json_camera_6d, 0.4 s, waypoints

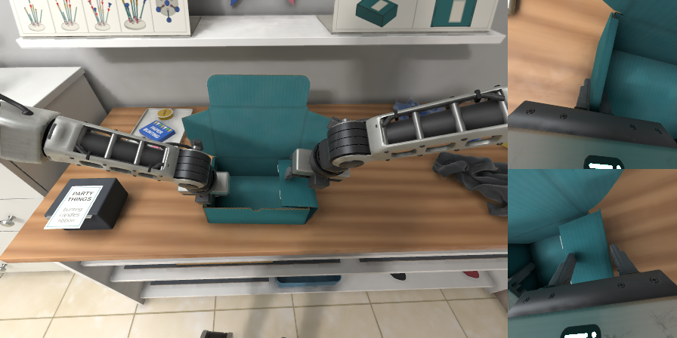R 122 21 532, -13 28 95, 99 12 10, 65. L -112 64 582, 0 31 95, 100 2 -1, 9. Base. Head 4 48. Camera 498, 0 -67 -74
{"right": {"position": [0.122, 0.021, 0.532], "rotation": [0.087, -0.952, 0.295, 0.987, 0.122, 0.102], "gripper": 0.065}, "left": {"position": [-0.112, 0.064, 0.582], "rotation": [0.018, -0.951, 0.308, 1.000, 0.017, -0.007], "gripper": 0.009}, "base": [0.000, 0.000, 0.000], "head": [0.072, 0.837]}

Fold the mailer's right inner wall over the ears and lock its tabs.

{"right": {"position": [0.112, 0.041, 0.554], "rotation": [0.041, -0.955, 0.293, 0.999, 0.047, 0.014], "gripper": 0.051}, "left": {"position": [-0.111, 0.064, 0.584], "rotation": [0.019, -0.959, 0.284, 1.000, 0.018, -0.008], "gripper": 0.006}, "base": [0.000, 0.000, 0.000], "head": [0.071, 0.836]}
